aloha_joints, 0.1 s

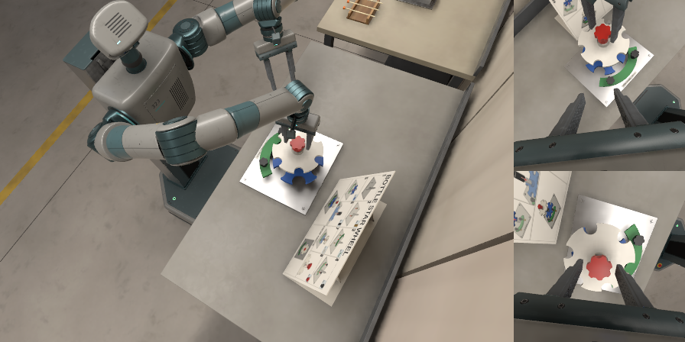R joints 125 -1 -121 83 -49 69 150, 589 84 207, 0 0 -100, -99 -10 0, 69. L joints 92 59 -54 135 -77 97 39, 459 236 278, 30 -25 -92, -64 -77 0, 62. Torso joints 641. Base. Camera 834 -398 1204, -29 30 -91, 87 49 -12
[1.612, 1.028, -0.950, 2.362, -1.337, 1.696, 0.677, 0.48, 2.178, -0.018, -2.106, 1.443, -0.849, 1.209, 2.621, 0.54, 0.641, 0.000, 0.000, 0.000]

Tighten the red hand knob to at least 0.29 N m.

[1.613, 1.027, -0.951, 2.363, -1.337, 1.696, 0.678, 0.48, 2.221, 0.035, -2.091, 1.456, -0.829, 1.259, 2.589, 0.54, 0.641, 0.000, 0.000, 0.000]
